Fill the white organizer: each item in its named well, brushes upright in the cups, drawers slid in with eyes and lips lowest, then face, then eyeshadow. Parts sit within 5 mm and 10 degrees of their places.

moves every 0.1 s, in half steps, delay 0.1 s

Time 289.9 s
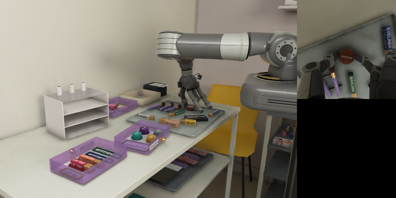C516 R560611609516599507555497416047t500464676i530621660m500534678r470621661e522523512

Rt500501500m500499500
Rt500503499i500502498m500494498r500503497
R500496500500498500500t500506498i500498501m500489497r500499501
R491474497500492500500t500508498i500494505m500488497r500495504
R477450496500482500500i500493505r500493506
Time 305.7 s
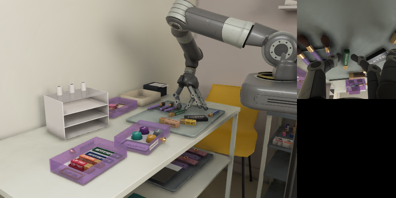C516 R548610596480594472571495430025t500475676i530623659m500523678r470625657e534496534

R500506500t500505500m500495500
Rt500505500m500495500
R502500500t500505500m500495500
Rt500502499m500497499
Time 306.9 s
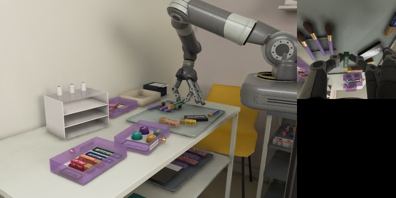C516 R541594588485595472580495441012t500481675i530607671m500517677r470608670e533485523

R425466403505464495500i500496502e485468387
R422478399505458495500i500495503r500496502e491474384
R422486397508456497500i500495503r500501499e497482385
R420488398508454497500
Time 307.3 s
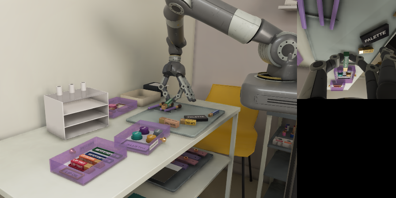C516 R526590569495597475593495464012t500481675i530602674m500517677r470604672e531479497

R420488396508452497500i500498501r500498501
R422490396508450499500
R422490396508450501500
R422490396510450500500i500499500r500497502
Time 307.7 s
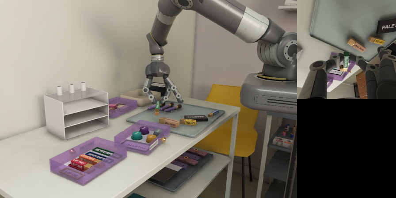C516 R507587543506598483600495506012t500481675i530600675m500517677r470603673e534476475

R422490397511448502500e526502411
R422490397509448503500
R424490397509450503500i500497501r500500499
R424490397509452505500
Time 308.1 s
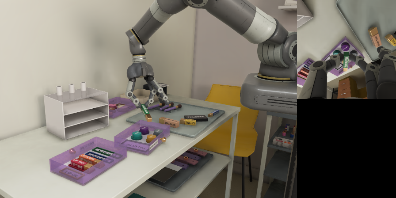C516 R489585521509599494590494543012t500481675i530597675m500517677r470601674e540476457

R426490397507452507500i500497501r500500499
R424490395505454507500r500496502
R424490397505458507500r500494503
R424492399505460507500e512522462
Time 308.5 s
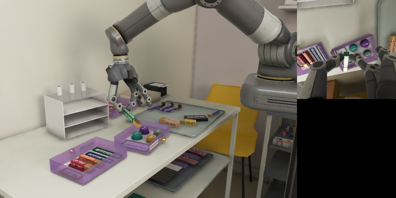C516 R472583498506600501570495571012t500481675i530595676m500517677r470597675e545478447

R427494403505464507500e507526466
R434500410503470506500
R450506431501478504500
R466512455501486504500
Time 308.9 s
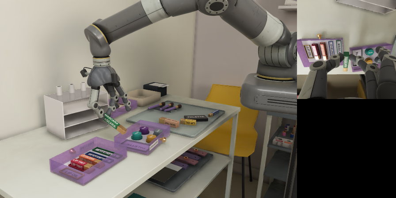C516 R460583482502600505555494583012t500481675i530595676m500517677r470595676e545483442

R482510479501494504500
R492506491
R497502496498498500500
R500500500
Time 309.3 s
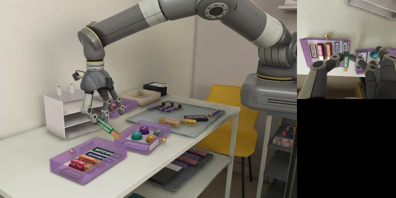C516 R457584479501600505552495585012t500481675i530595676m500517677r470595676e544485441

hold
hold
hold
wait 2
R500522500500502498500
